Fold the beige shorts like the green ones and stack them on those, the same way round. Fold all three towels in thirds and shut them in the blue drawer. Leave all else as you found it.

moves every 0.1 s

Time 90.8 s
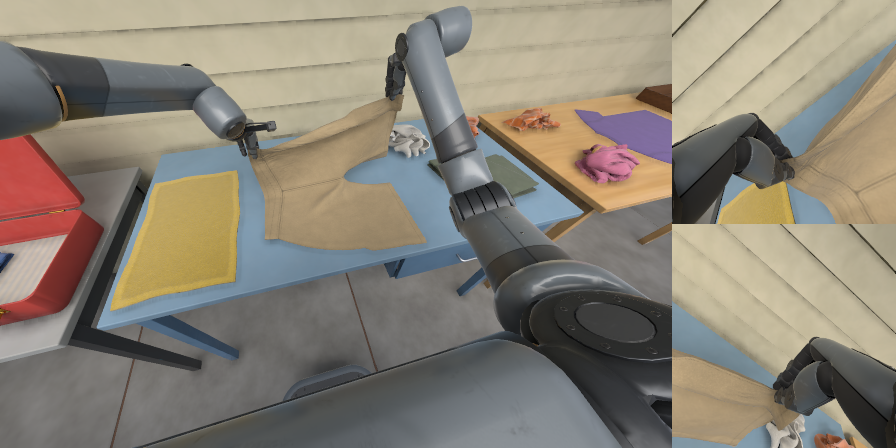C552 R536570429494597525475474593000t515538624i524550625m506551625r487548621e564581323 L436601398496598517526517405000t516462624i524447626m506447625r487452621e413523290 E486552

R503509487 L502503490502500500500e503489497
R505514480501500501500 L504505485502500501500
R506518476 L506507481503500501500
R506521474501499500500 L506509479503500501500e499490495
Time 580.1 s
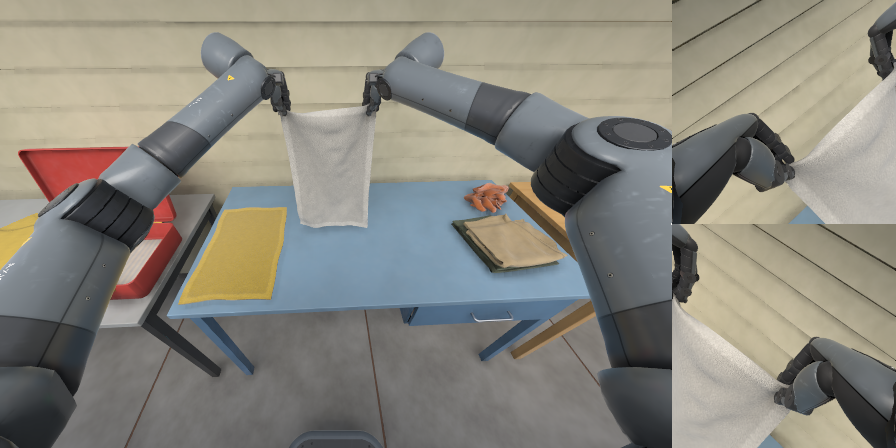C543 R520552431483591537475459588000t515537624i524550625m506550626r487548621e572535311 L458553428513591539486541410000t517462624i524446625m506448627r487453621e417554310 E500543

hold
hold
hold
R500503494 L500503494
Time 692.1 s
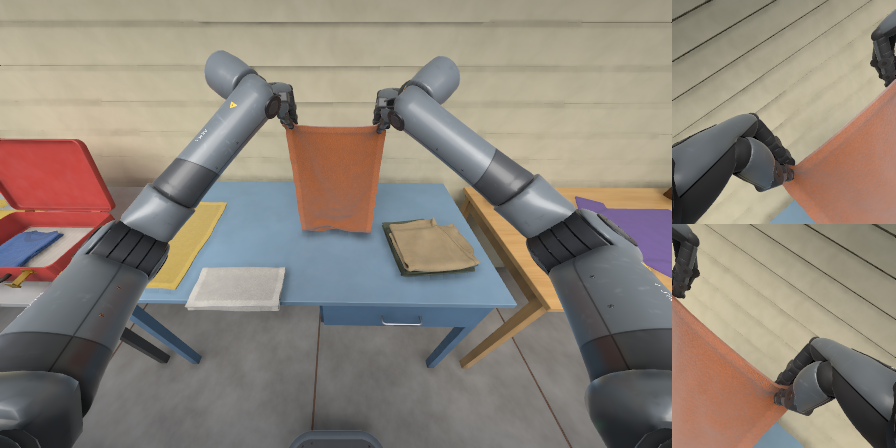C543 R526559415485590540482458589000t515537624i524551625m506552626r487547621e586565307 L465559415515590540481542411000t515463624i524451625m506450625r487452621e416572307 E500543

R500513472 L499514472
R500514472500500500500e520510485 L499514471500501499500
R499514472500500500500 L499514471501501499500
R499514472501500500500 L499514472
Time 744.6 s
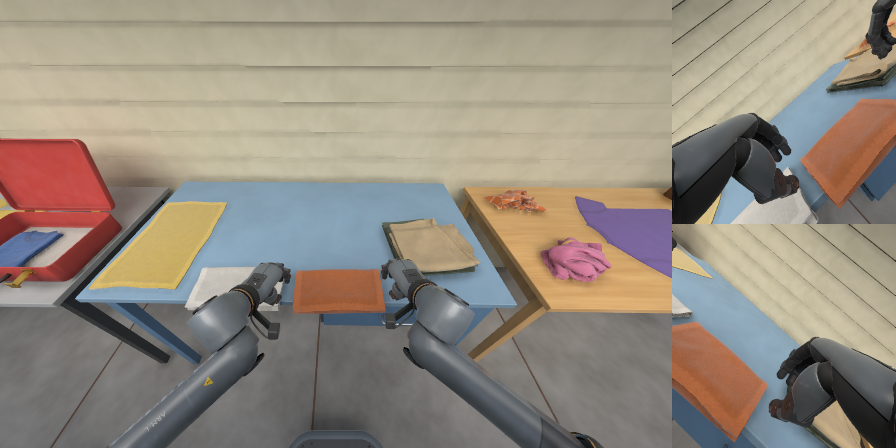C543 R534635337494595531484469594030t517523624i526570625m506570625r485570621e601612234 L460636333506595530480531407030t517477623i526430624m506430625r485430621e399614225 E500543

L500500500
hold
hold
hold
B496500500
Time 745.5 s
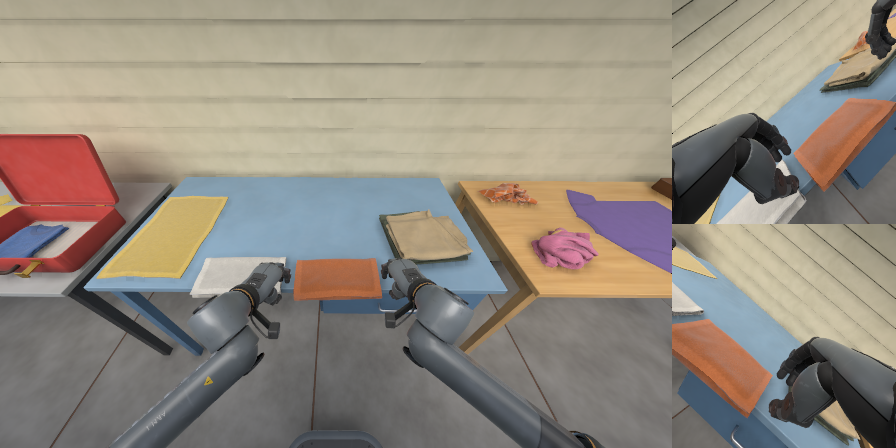C543 R534635338494595530484469594030t517523624i526570625m506570625r485570621e601612237 L460636333506595530480531407030t517477623i526430624m506430625r485430621e399614228 E500543

B451500497
R500501501 B459500496
B472500497
hold
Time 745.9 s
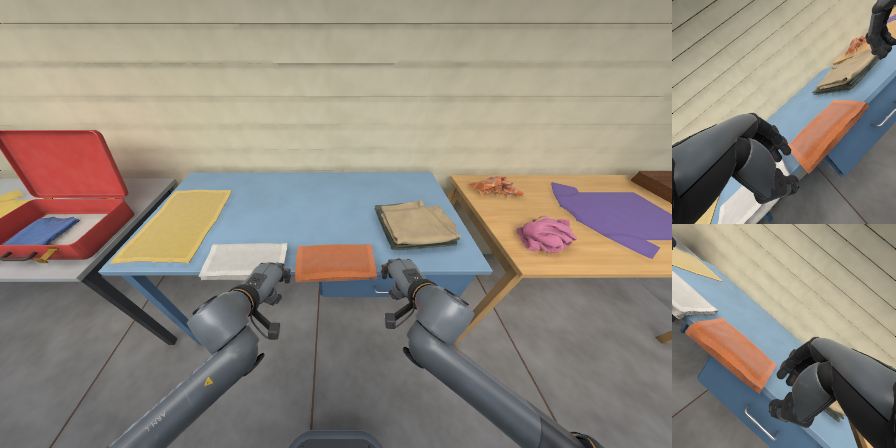C543 R534634338494595531484468593030t517523624i526570625m506570625r485570621e601613237 L460636333506595531480531407030t517477623i526430624m506430625r485430621e399614227 E500543

hold
hold
hold
hold
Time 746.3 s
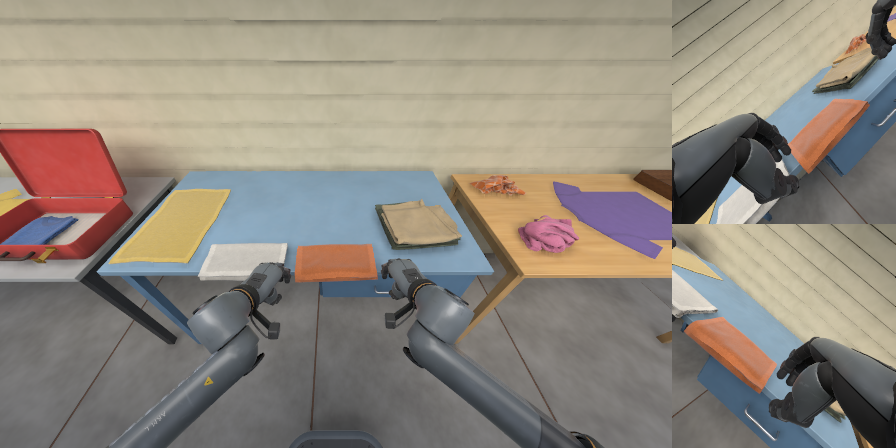C543 R534635337494595530484469594030t517523624i526570625m506570625r485570621e601612234 L460636333506595530480531407030t517477623i526430624m506430625r485430621e399614225 E500543

hold
R500502500 L500502500
R500509501e500509500 L500509501e500509500
R500517501e500518500 L500517501e500518500
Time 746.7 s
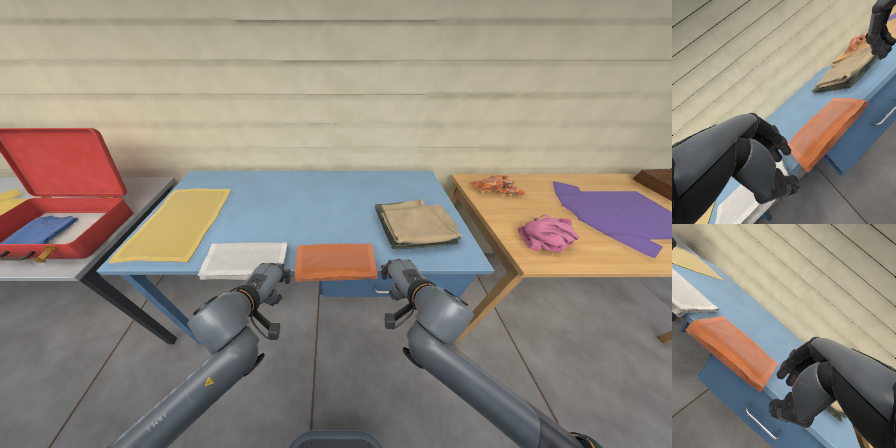C543 R534635337494595531484469594030t517523624i526570625m506570625r485570621e601611234 L460637333506595530480531407030t517477623i526430624m506430625r485430621e399613225 E500543

R500523500e500522499 L500523500e500522499
R500525500e499521498 L500525500e501521498
R500524499e499520498 L500524499e501520498
R500520500e500520500 L500520500e500520500
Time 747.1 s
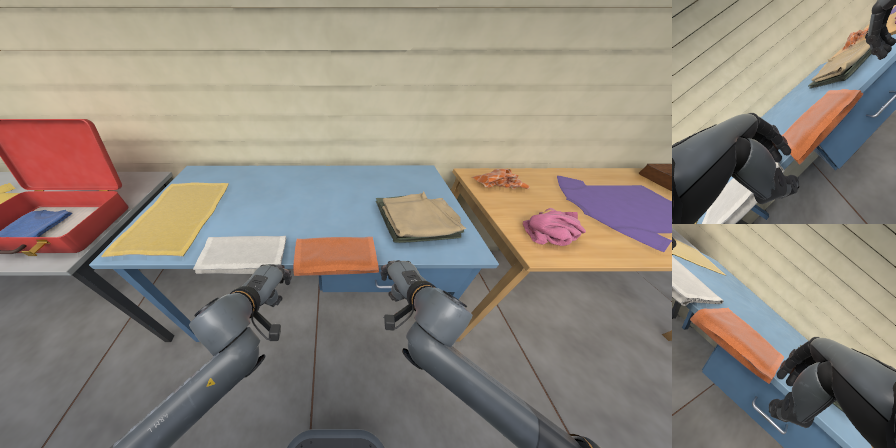C543 R534637338494595531484469594030t517523624i526570625m506570625r485570621e601612234 L460638333506595530480531407030t517477623i526430624m506430625r485430621e399613225 E500543

R500520500e500521500 L500520500e500521500
R500520500e500521500 L500520500e500521500
R500519500e501520501 L500519500e499520501
R500514500e502519502 L500514500e498519503
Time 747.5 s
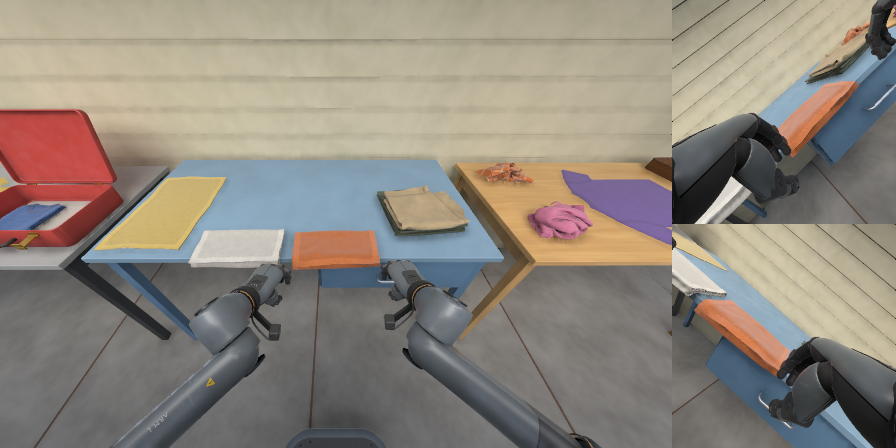C543 R534636338494595531484469594030t517523624i526570625m506570625r485570621e601612234 L460638333506595530480531407030t517477623i526430624m506430625r485430621e399613225 E500543

R500507500e501512502 Le499512502
hold
hold
hold
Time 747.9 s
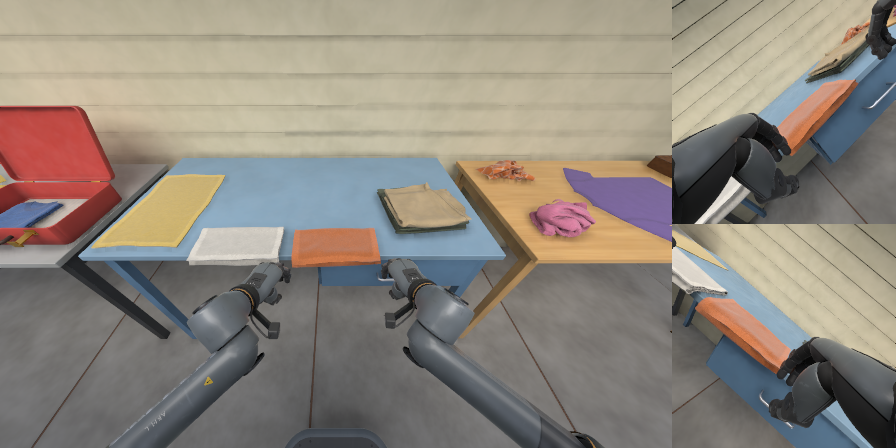C543 R534635338494595531484469594030t517523624i526570625m506570625r485570621e601613235 L460636333506595530480531407030t517477623i526430624m506430625r485430621e399614225 E500543

L500501500
hold
Le491494505
Le481486512
L500500500e477482515
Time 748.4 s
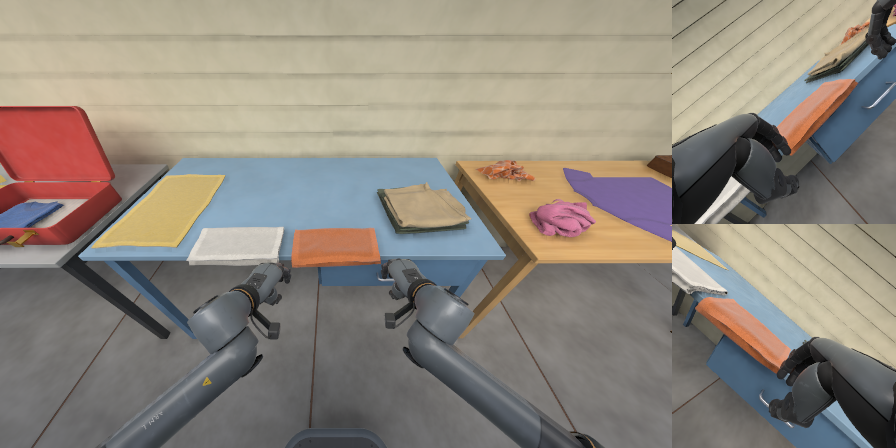C543 R534635338494595531484469594030t517523624i526570625m506570625r485570621e601613235 L460636333506595530480531407030t517477623i526430624m506430625r485430621e395611228 E500543

Le478481516
Re504497502 Le482482514
Re513488509
Re521480516
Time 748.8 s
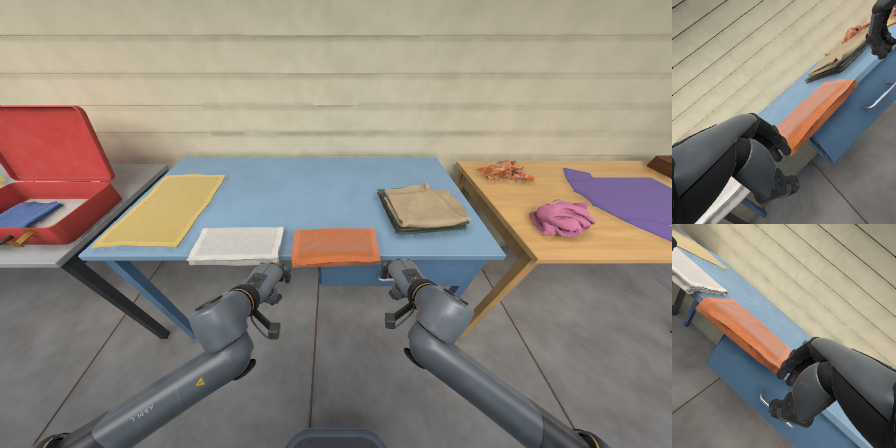C543 R534635338495595531484469594030t517523624i526570625m506570625r485570621e604610236 L460636333506595531480531407030t517477623i526430624m506430625r485430621e388605233 E500543

Re523476519
Re522475520
Re520474520
R502502501501500500500t500496500i500505500m500505500r500505500e515478514 L501501501501500500500t500505500i500495500m500495500r500495500
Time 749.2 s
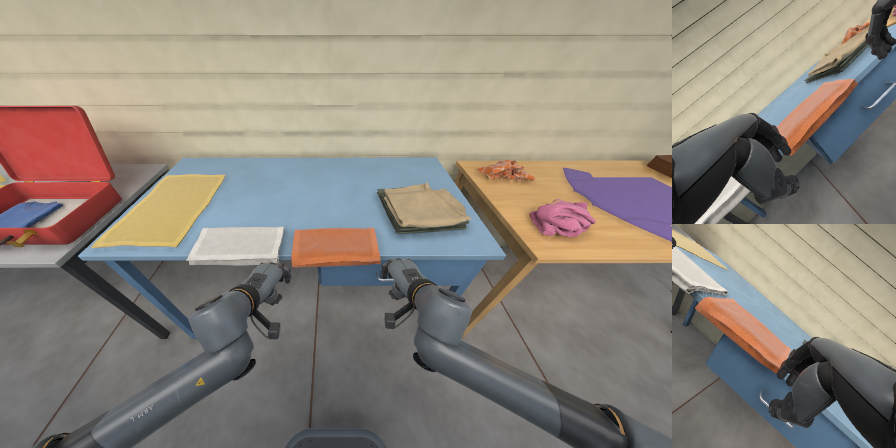C543 R534635338495595531484469594030t517523624i526570625m506570625r485570621e613600245 L460636333506595530480531407030t517477623i526430624m506430625r485430621e388605233 E500543

R506509503504500501500t500493500i501507500m500507500r499507500e506491499 L502503504504500499500t500511500i501489500m500489500r499490500
R511518506508501502500e498504485 L504507508508499498500t500515500i501484500m500485500r499485500
R515527509513502502500e491514474 L506510512513498497500t500516500i501484500m500485500r499486500
R518533510515502502500 L509512515516498497500r499490500
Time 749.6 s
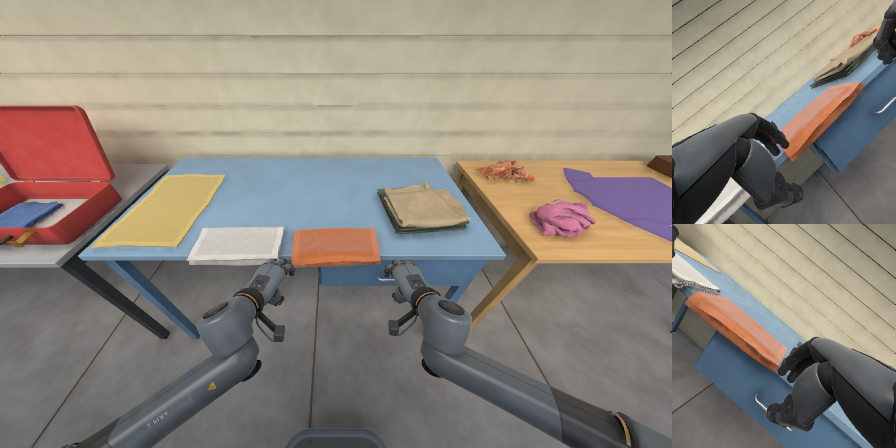C543 R538642341493591542486458589043t517517624i526577625m506577625r485577621e613600240 L462639337508591541482542411059t517491624i527415624m506415625r484415621e393610229 E500543

R520536510516502502500 L509513516517498497500
R520536510516502502500e473527470 L508513516517498496500e541525480
R519536509515502501500e481518487 L508511516517499496500r500499500e547524480
R517533509513501501500e493508504 L508512514514499497500
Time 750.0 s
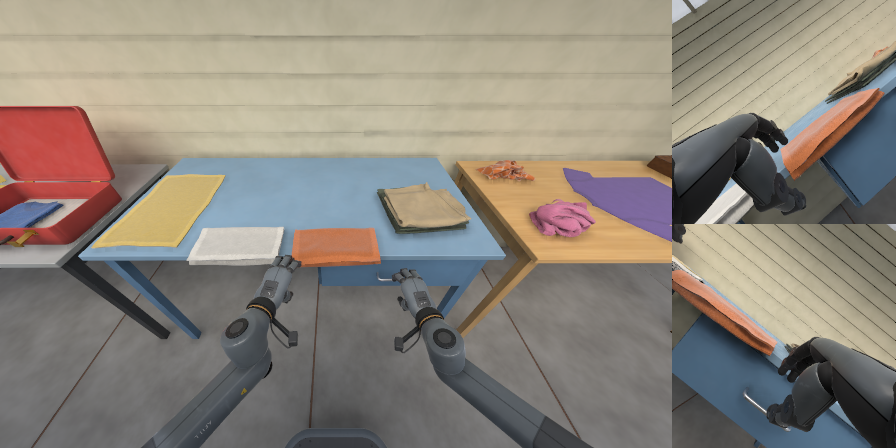C543 R547656346493578562490438578044t517517624i526577625m506577625r485577621e604610230 L466643345511577563487564424070t517497623i528410624m506410625r484410621e411621221 E500543

R513527508511501502500 L507514510510499498500e537513491
R510519506508500502500 L505512507507499499500e500502508
R505510504505500501500 L502506505505500499500e487498511
hold
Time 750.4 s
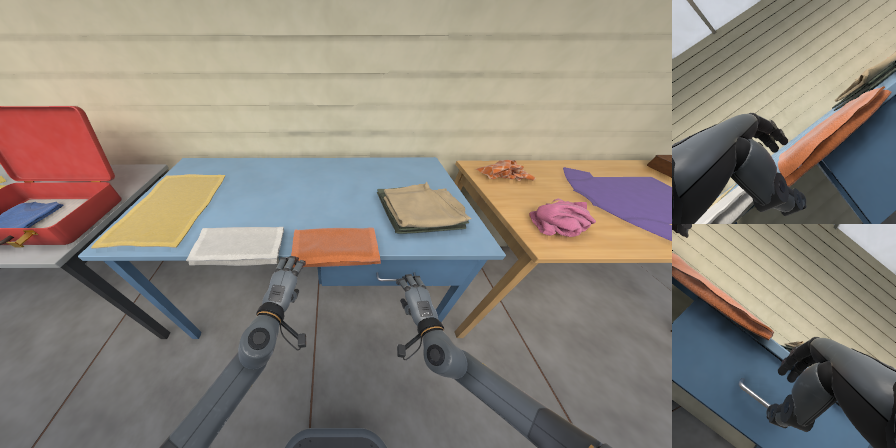C543 R551665349492570571492428569044t517517624i526577625m506577625r485577621e604610234 L468648348511569572489573432070t517497623i528410624m506410625r484410621e418624221 E500543

hold
hold
hold
hold
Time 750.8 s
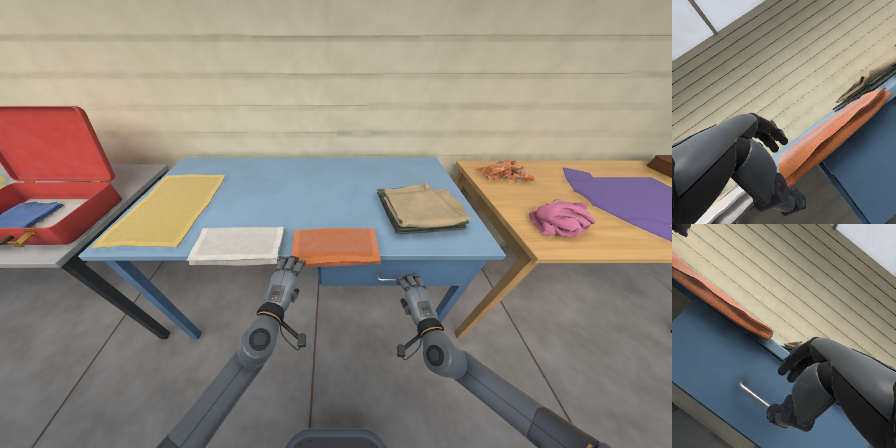C543 R551665349492569572492428569044t517517624i526577625m506577625r485577621e604610235 L468647348512568572489573433070t517497623i528410624m506410625r484410621e417623221 E500543

R499499500
R499499499 L499499501
hold
L500500500
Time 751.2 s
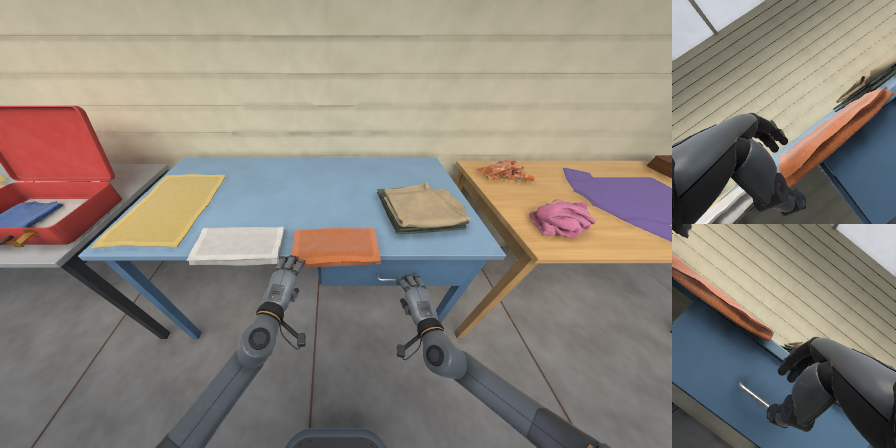C543 R551665349492569571492428569044t517517624i526577625m506577625r485577621e604610235 L468647349512568572489573433070t517497623i528410624m506410625r484410621e417623221 E500543

hold
hold
R500505504502500500500t500505500i500495500m500495500r500495500 L500503502501500500500t500505500i500495500m500495500r500495500
R501510509505501501500t500508499i500496499m500498499 L501506506502500499500t500506500i501494500m500494500r499494500
R502516514508502501500t500503500i500499500m500498500r500499500 L501509511504500499500
